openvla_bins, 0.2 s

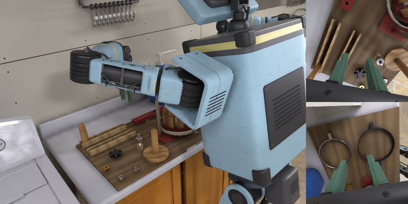R 386 -218 1415, 8 91 41, 63 27 -73, 38. L -122 -20 1163, 8 90 42, 79 20 -58, 34. Base. Camera 679, -8 -91 -42

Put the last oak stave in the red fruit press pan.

128 128 128 128 128 128 89 87 134 120 129 138 135 79 128 128 128
